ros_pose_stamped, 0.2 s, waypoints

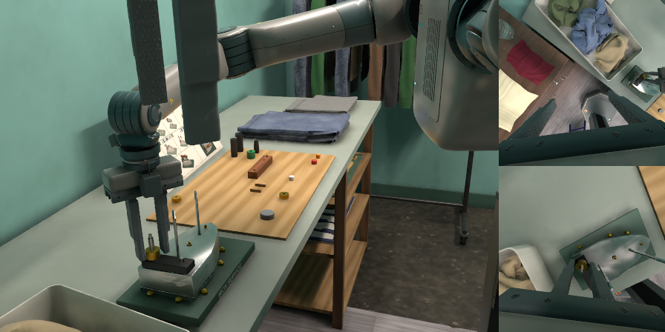R 615 95 108, 0 0 -100, -79 -61 0, 35. L 444 480 470, 0 0 -100, 50 -86 0, 128. Base. Camera 338 870 565, 11 -93 -35, -99 -10 -4
right_pose: {position: {x: 0.6151, y: 0.0946, z: 0.1076}, orientation: {x: 0.896, y: -0.443, z: 0.002, w: 0.001}}
right_gripper: {position: 0.0350}
left_pose: {position: {x: 0.4436, y: 0.4798, z: 0.4702}, orientation: {x: 0.966, y: 0.260, z: 0.000, w: 0.001}}
left_gripper: {position: 0.1280}
base: {forward: 0.0000, left: 0.0000, turn_left: 0.000}

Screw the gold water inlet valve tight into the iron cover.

right_pose: {position: {x: 0.6150, y: 0.0950, z: 0.1073}, orientation: {x: 0.990, y: -0.140, z: 0.001, w: 0.001}}
left_pose: {position: {x: 0.4439, y: 0.4804, z: 0.4698}, orientation: {x: 0.966, y: 0.257, z: 0.000, w: 0.002}}
base: {forward: -0.0001, left: -0.0006, turn_left: 0.000}
